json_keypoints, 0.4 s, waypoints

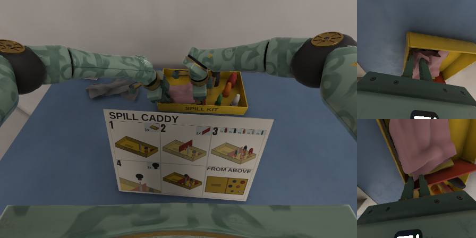R 558 -93 76, 19 -17 -97, 98 -3 20, 15. L 559 46 60, 18 -36 -92, 98 -5 21, 15. Base. Head 0 57. Camera 111 0 594, 54 0 -84, 0 -100 0
{"right": {"points": [535.0, -72.8, 191.8, 540.1, -92.3, 72.2, 574.9, -93.4, 79.1]}, "left": {"points": [537.2, 89.2, 169.8, 576.1, 45.2, 63.7, 541.5, 46.8, 56.3]}, "base": [0.0, 0.0, 0.000], "head": [-0.001, 0.998]}

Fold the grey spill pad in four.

{"right": {"points": [517.3, -74.0, 332.3, 522.8, -80.9, 211.3, 557.6, -82.5, 218.1]}, "left": {"points": [521.6, 107.1, 332.3, 562.4, 84.7, 220.3, 527.9, 86.6, 213.0]}, "base": [0.0, 0.2, 0.000]}
